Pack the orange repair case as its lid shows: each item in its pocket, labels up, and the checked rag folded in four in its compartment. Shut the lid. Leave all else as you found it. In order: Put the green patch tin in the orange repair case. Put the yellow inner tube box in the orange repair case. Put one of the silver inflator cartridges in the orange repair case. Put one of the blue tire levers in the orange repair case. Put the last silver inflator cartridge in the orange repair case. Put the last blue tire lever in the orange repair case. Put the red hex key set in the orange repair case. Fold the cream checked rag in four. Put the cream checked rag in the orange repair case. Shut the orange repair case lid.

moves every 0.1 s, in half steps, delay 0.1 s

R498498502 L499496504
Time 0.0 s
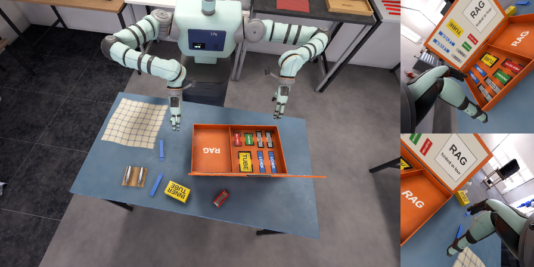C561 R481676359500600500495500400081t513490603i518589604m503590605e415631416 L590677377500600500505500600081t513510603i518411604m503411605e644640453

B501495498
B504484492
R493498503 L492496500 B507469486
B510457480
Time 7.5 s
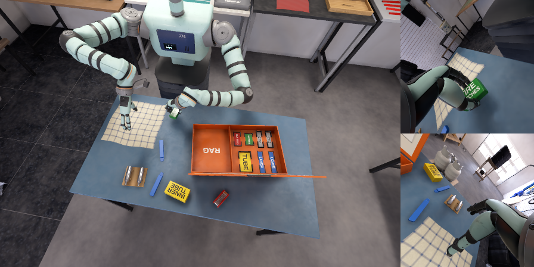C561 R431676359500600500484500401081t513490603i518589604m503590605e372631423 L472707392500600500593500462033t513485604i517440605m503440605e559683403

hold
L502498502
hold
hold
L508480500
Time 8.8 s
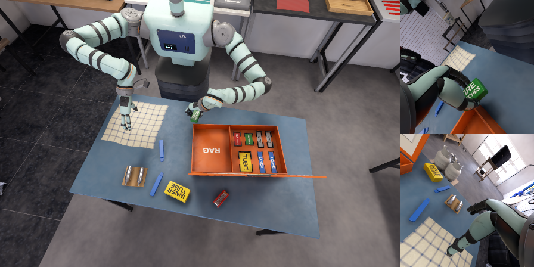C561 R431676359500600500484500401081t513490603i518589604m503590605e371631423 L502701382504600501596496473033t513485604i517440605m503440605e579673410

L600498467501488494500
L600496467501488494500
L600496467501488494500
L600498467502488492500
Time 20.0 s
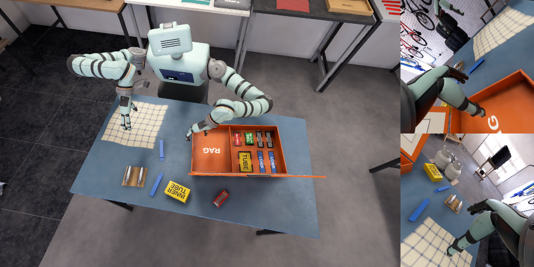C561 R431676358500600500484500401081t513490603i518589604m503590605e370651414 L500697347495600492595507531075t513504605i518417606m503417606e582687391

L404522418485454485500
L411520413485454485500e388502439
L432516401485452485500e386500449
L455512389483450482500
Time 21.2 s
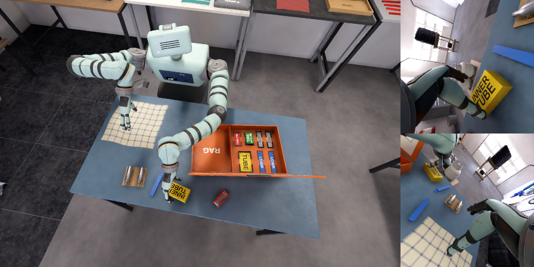C561 R431676359500600500484500401081t513490603i518589604m503590605e370652414 L480707291537592485539499592079t513506605i518415606m503415606e524681370

hold
hold
hold
L502498502
L501508504t500495500i500502500m500504500
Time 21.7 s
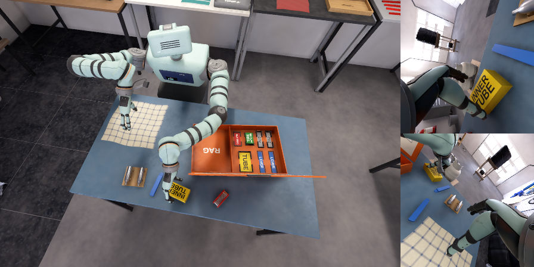C561 R431676359500600500484500401081t513490603i518589604m503590605e370652414 L480707291537591484539500592079t513506605i518415606m503415606e525681370

L501526506
L501538506500502500500i500502500m500504500
L501538506t500501500i500499500m500500499
L503526507t500495501i500504501m500502500
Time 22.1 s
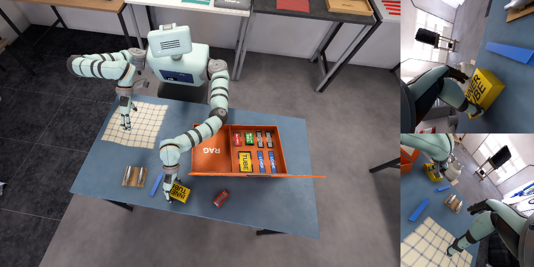C561 R431676359500600500484500401081t513490603i518589604m503590605e370652414 L480713291537591484540500592071t513501605i518417606m503419605e526684370

L501510504t500500499i500501500m500501500
L501500504t500498500i500499500
Lt500492500i500503500m500504500
Lt500497500i500502499m500505500
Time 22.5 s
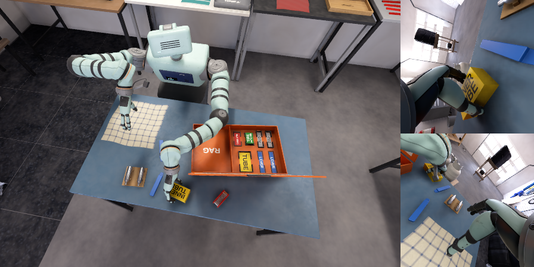C561 R431676359500600500484500401081t513490603i518589604m503590605e370652414 L480716291537591484540500592069t513500605i518417606m503420605e527687370

Lt500497500i500502499m500505500
Lt500498499i500501499m500505500
Li500504500m500505500
Lt500497500m500505500
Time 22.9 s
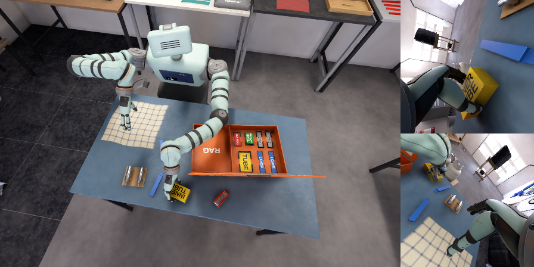C561 R431676359500600500484500401081t513490603i518589604m503590605e370652414 L480716291537591484540500592058t513495605i518421605m503426605e527687370

Lt499500500i500505500m500505500
Li500504500m500500499
Li500504500m500499500
Li500504500m500499500
Li500504500
Lt500499500i500499500
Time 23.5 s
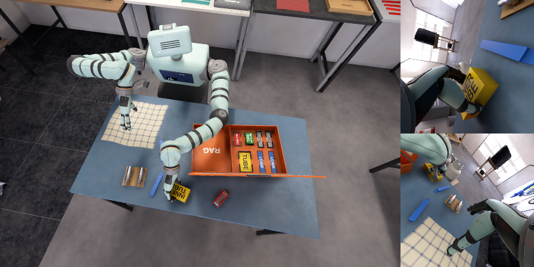C561 R431676359500600500484500401081t513490603i518589604m503590605e370652414 L480716291537591484540500592054t512495604i518428606m503428605e527687370

Lt501492500i500503500m500503500
Lt501484499i500508499m500505499
Lt501479498i500513499m500507499
L501484504t501481498
L501464504t501480497i500514498m500508499
L502446502
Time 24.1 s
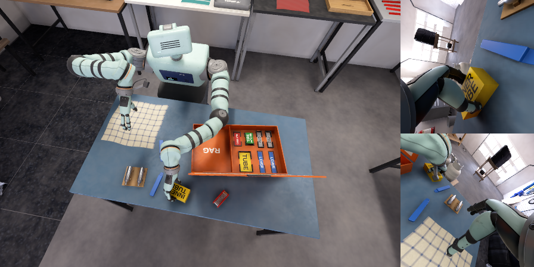C561 R431676358500600500484500401081t513490603i518589604m503590605e370652414 L480715291537591484540500592050t513492605i518430605m503429605e527686370

L501436504
L501448504t501479497i499513499
L499474504
hold
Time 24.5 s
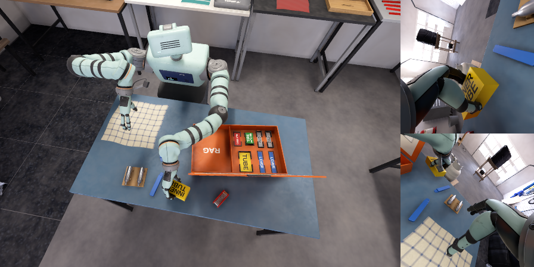C561 R431676359500600500484500401081t513490603i518589604m503590605e370652414 L480704291537591484540500592050t513492604i518430605m503430605e525681370

hold
hold
hold
L503494505
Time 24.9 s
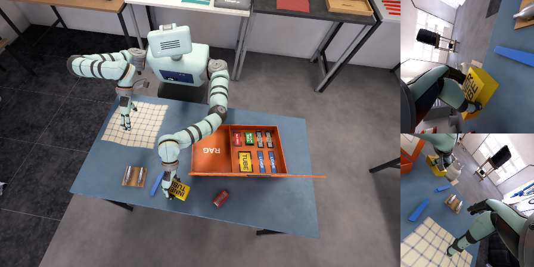C561 R431676359500600500484500401081t513490603i518589604m503590605e370652414 L480704291537591484540500592050t513492604i517430605m503430605e525680370

L505494507
hold
hold
hold
